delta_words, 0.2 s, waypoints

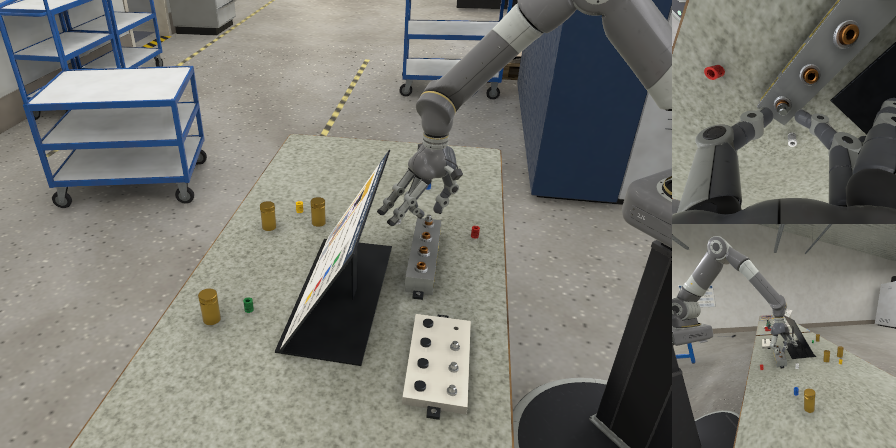R 222 757 1262, -1 100 0, -91 -1 -41, 29, tips 0 -27 175, 30 124 158, 0 25 178, -30 118 163. Base. Camera 854, -1 54 84, 100 2 0

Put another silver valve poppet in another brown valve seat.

R up 8 near 15 cw 1t500499500i500500500m500500500r500505496 B500500500
